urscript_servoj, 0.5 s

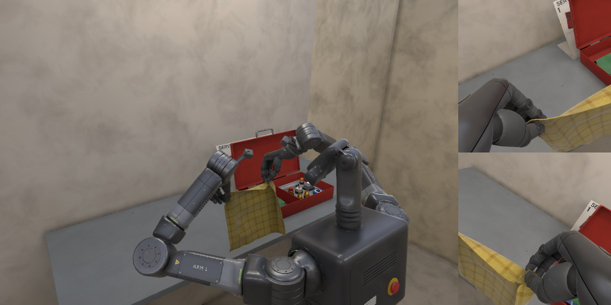R joints 113 36 -59 116 84 -96 77, 423 -56 296, 2 26 -97, 99 15 6, 0, tips 18 44 122, 22 58 125, 4 55 125, -13 52 122, -27 53 109. L joints 97 43 -43 121 80 -102 74, 432 126 271, 2 -34 -94, -100 4 -3, 0, tips 15 -42 125, 24 -50 126, 4 -47 126, -12 -47 121, -28 -49 109. Torso joints 206. Base. Camera -369 654 782, 78 -53 -34, -56 -83 -1
servoj([1.9764, 0.6233, -1.0372, 2.0279, 1.4635, -1.6692, 1.3353]) # right
rq_move(255) # right
set_thumb([0.018, 0.044, 0.122]) # right
set_index([0.022, 0.058, 0.125]) # right
set_middle([0.004, 0.055, 0.125]) # right
set_ring([-0.013, 0.052, 0.122]) # right
set_little([-0.027, 0.053, 0.109]) # right
servoj([1.6852, 0.7557, -0.7494, 2.1150, 1.3911, -1.7834, 1.2964]) # left
rq_move(255) # left
set_thumb([0.015, -0.042, 0.125]) # left
set_index([0.024, -0.050, 0.126]) # left
set_middle([0.004, -0.047, 0.126]) # left
set_ring([-0.012, -0.047, 0.121]) # left
set_little([-0.028, -0.049, 0.109]) # left
set_torso([0.206])
set_base([0.000, 0.000, 0.0000])

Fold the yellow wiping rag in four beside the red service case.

servoj([2.0050, 0.6411, -1.0315, 2.1285, 1.5339, -1.7413, 1.4018]) # right
set_thumb([0.018, 0.058, 0.116]) # right
set_index([0.020, 0.047, 0.121]) # right
set_middle([0.004, 0.051, 0.123]) # right
servoj([1.9127, 0.7819, -0.9012, 2.1688, 1.5654, -1.7815, 1.2952]) # left
set_thumb([0.017, -0.065, 0.115]) # left
set_index([0.020, -0.036, 0.120]) # left
set_middle([0.005, -0.041, 0.122]) # left
set_base([0.000, 0.000, 0.0001])
